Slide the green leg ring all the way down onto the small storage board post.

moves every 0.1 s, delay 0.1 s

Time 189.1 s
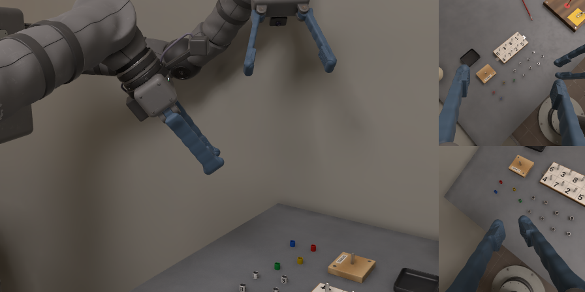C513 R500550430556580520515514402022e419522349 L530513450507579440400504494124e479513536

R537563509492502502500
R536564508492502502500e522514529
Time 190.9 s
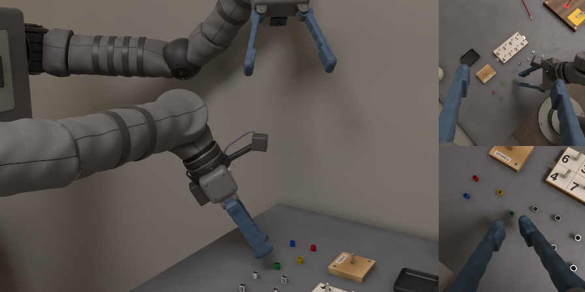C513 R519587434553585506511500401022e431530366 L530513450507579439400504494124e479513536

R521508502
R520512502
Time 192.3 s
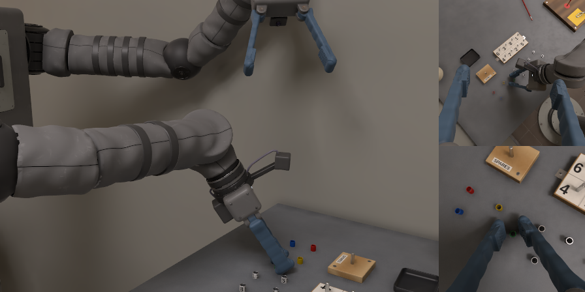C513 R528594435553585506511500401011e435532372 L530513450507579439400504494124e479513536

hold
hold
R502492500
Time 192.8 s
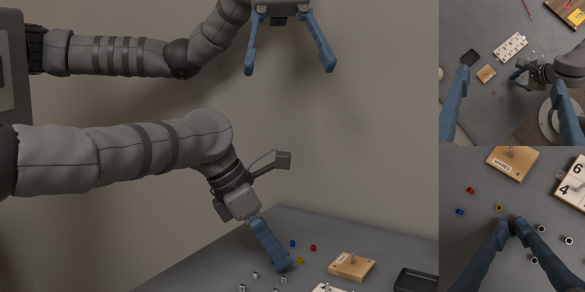C513 R528593435553585506511500401009e435532372 L530513450507579439400504494124e479513536

R526473500
R542474499
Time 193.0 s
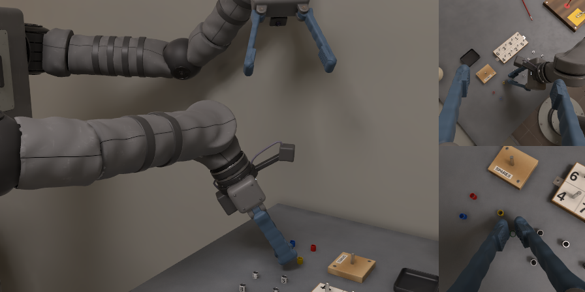C513 R531590435553585506510500401009e436530373 L530513450507579440400504494124e479513536

R553478499500501500500
R558485498
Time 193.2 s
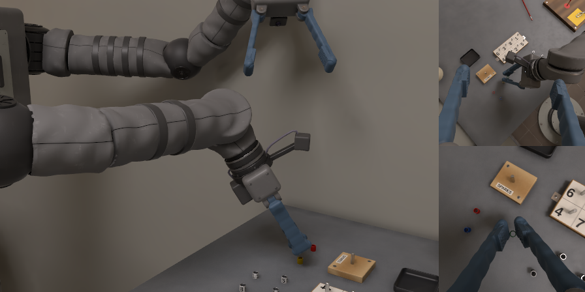C513 R538586435552585505510500401009e439527376 L530513450507579440400504494124e479513536

R557492499
R549499498500501499500
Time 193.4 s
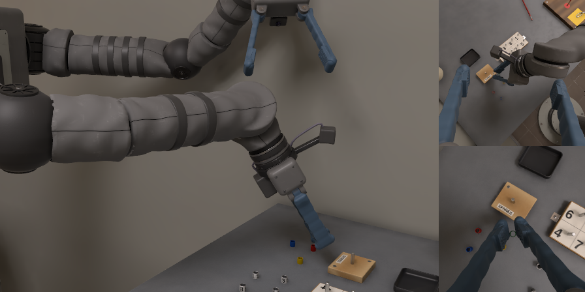C513 R547583434552585505510500400009e442525383 L530513450507579440400504494124e479513536

R539504499
R525507499
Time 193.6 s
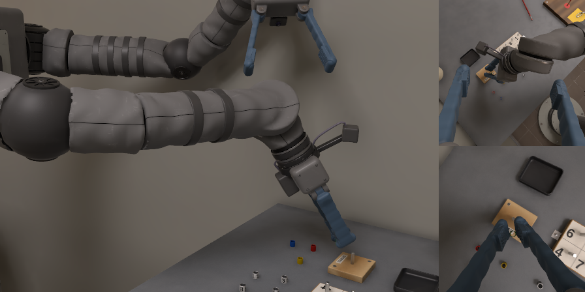C513 R555583434552585505509501400009e446524392 L530513450507579440400504494124e479513536

R514507499
R507506499
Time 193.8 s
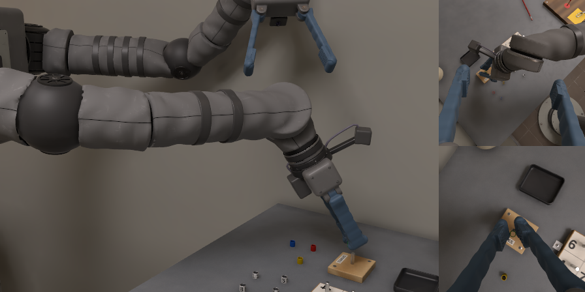C513 R559584434552585505509501400009e447524399 L530513450507579440400504494124e479513536

hold
hold
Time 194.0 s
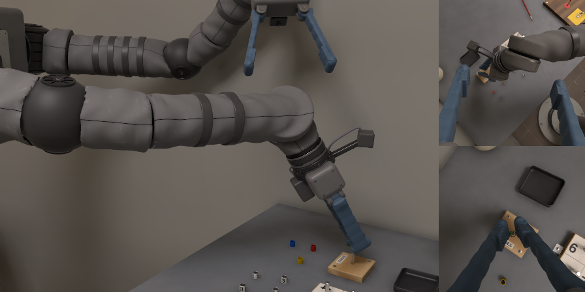C513 R560585434553585505509500400009e448524402 L530513450507579440400504494124e479513536

hold
hold
hold
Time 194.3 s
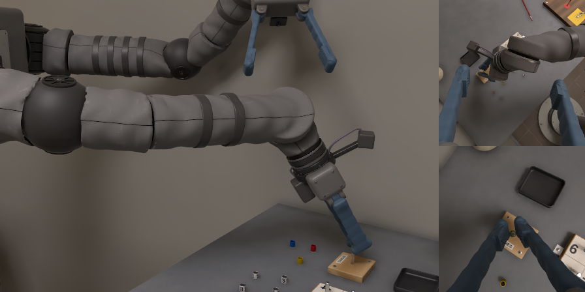C513 R560585434553585505509500400009e448524402 L530513450507579439400504494124e479513536

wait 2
R499501500
R499502501
R499503501
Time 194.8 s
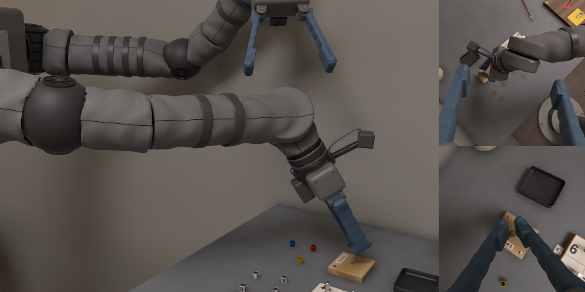C513 R560585434553585505509500400009e448524402 L530513450507579439400504494124e479513536

R500504500
R500504500
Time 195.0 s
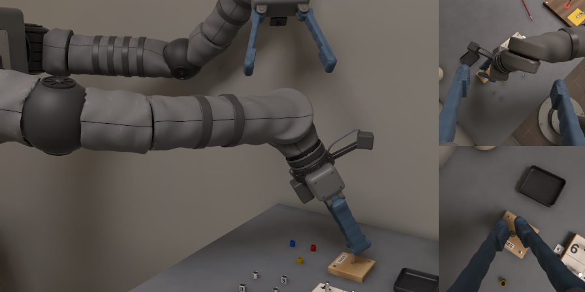C513 R560586434553585505509500400009e448524402 L530513450507579439400504494124e479513536

R500504500
R500504500
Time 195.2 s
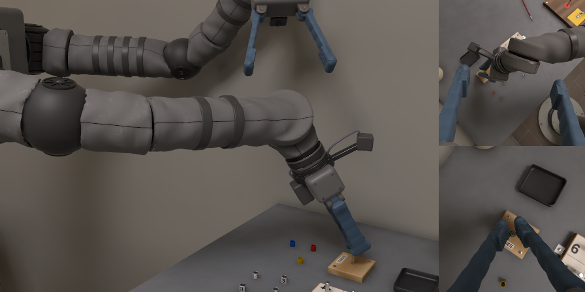C513 R560586434553585505509500400009e448525402 L530513450507579439400504494124e479513536

R500505500
R500507500
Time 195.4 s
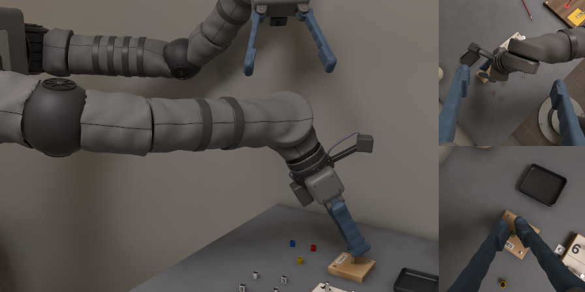C513 R560587434553585505509500400009e447525402 L530513450507579439400504494124e479513536

R500509500
R500509500
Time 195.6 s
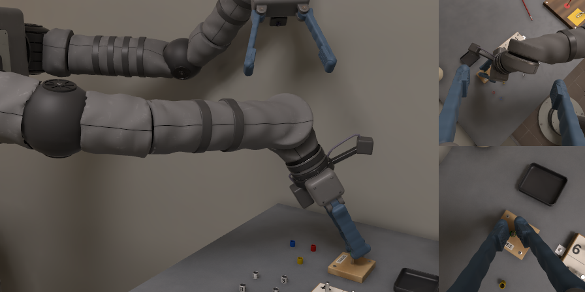C513 R560588434553585505509500400009e447526402 L530513450507579439400504494124e479513536

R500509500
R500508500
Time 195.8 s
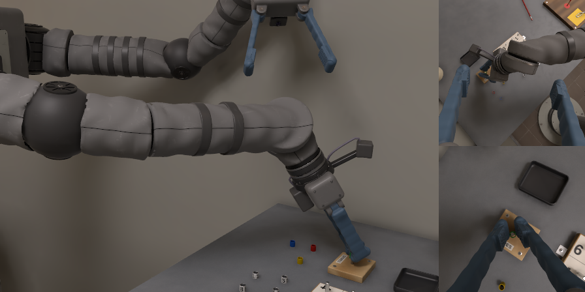C513 R560589434553585505509500400009e447526403 L530513450507579439400504494124e479513536

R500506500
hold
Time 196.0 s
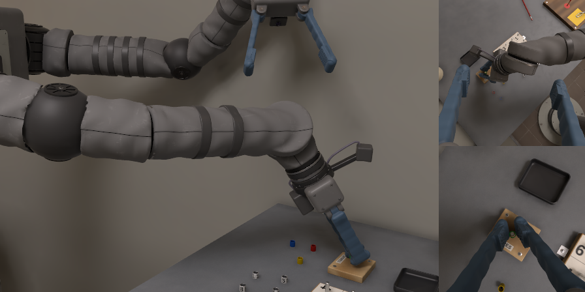C513 R560591434553585505509500400009e447527403 L530513450507579439400504494124e479513536

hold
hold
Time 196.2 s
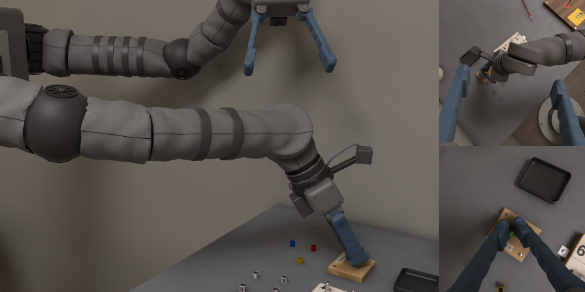C513 R560592434553585505509500400007e447527404 L530513450507579439400504494124e479513536

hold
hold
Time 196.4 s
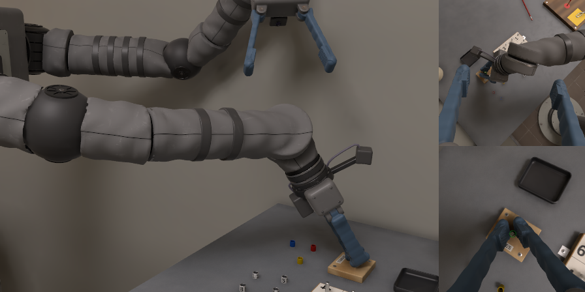C513 R560592434553585505509500400007e447527404 L530513450507579439400504494124e479513536

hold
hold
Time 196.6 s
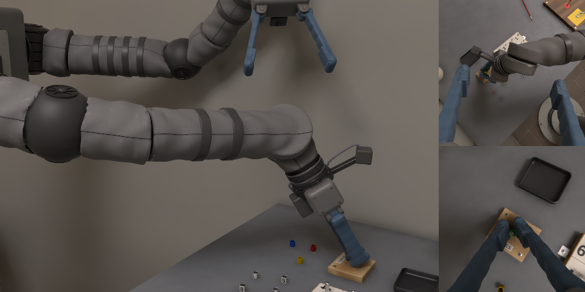C513 R560592434553585505509500400007e447527404 L530513450507579439400504494124e479513536

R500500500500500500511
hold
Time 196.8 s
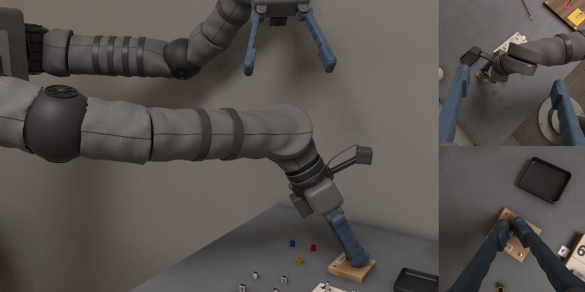C513 R560592434553585505509500400007e447527404 L530513450507579439400504494124e479513536

hold
hold
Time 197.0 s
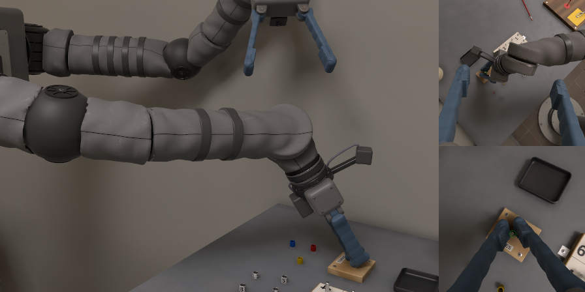C513 R560592434553585505509500400007e447527404 L530513450507579439400504494124e479513536

hold
hold
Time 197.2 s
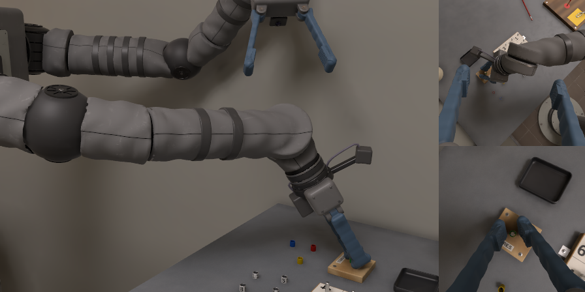C513 R560592434553585505509500400018e447527404 L530513450507579439400504494124e479513536

hold
hold
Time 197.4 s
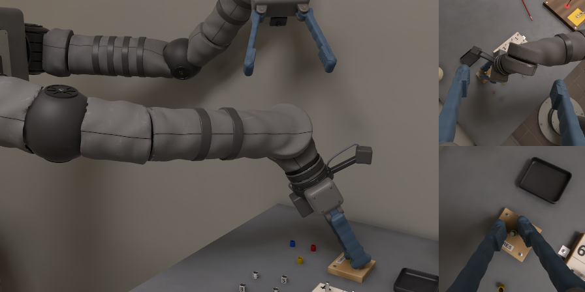C513 R560592434553585505509500400018e447527404 L530513450507579439400504494124e479513536

R500495500500500500514
R500489499500500500540
R499478498500500500540
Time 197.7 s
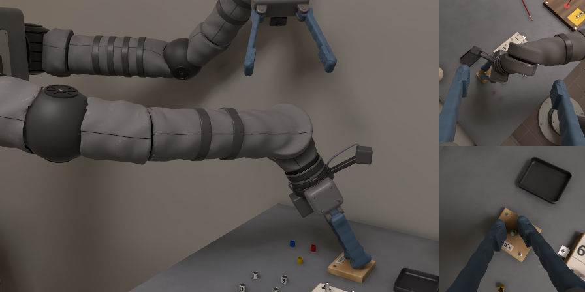C513 R560591434553585505509500400018e447527403 L530513450507579439400504494124e479513536

R497471496500500500540
R491466487500500500540
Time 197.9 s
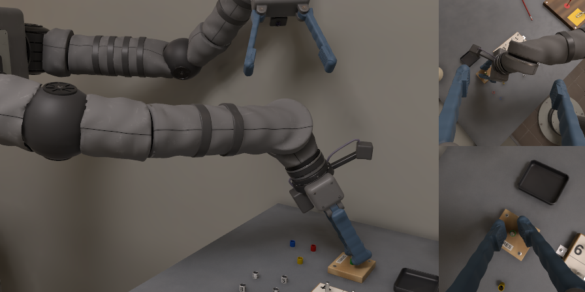C513 R560589434553585505509500400025e447526402 L530513450507579439400504494124e479513536

R485465477500500500520
R481471471
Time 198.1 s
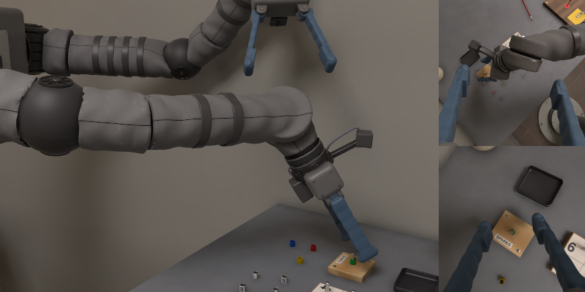C513 R559583433553585505509500400065e447523398 L530513450507579439400504494124e479513536

R480479470
R483487475
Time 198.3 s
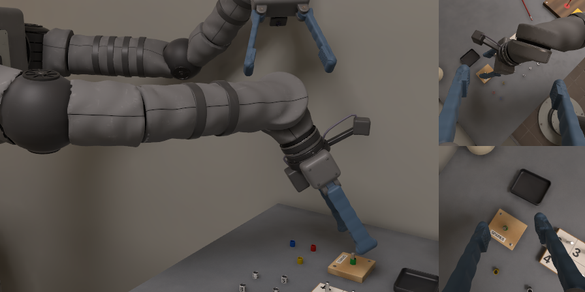C513 R556578428553584504509500400070e446521391 L530513450507579439400504494124e479513536

R487492481
R492496488
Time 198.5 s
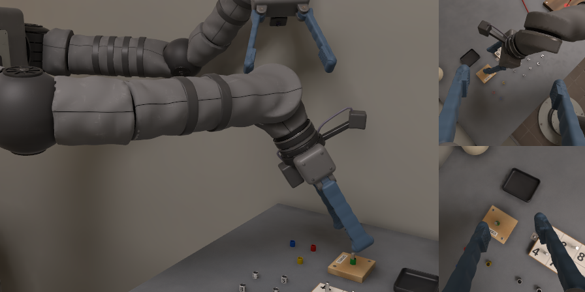C513 R553575424553584505509500400070e443520384 L530513450507579439400504494124e479513536

hold
hold
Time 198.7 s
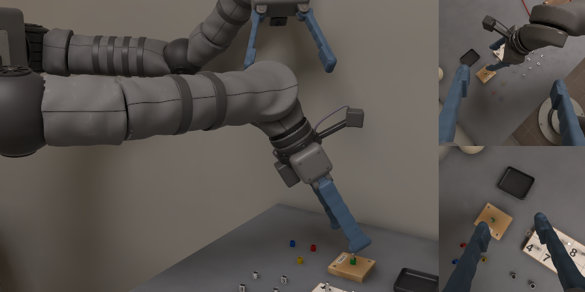C513 R552574421553584505509500400070e442519381 L530513450507579439400504494124e479513536

hold
hold
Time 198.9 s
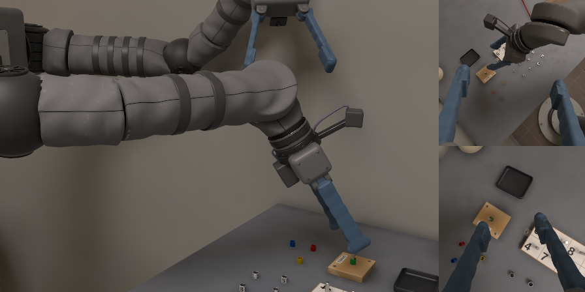C513 R551574421553585505509500400070e442519380 L530513450507579439400504494124e479513536

hold
hold
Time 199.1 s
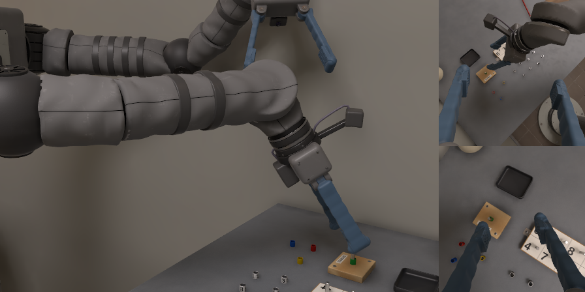C513 R551574421553585505509500400070e442519380 L530513450507579439400504494124e479513536

hold
hold
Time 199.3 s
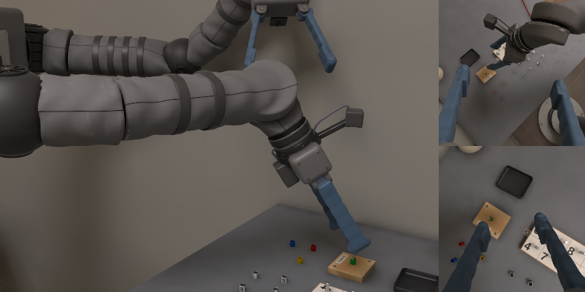C513 R551574421553585505509500400070e442519380 L530513450507579439400504494124e479513536

hold
hold
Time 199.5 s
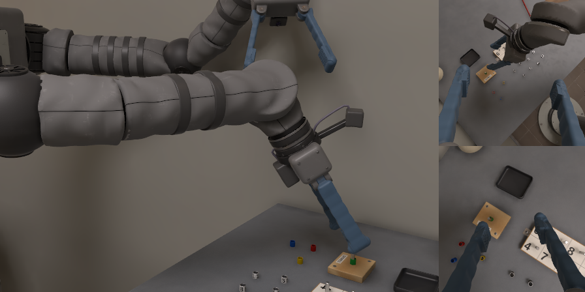C513 R551574421553585505509500400070e442519380 L530513450507579439400504494124e479513536

done
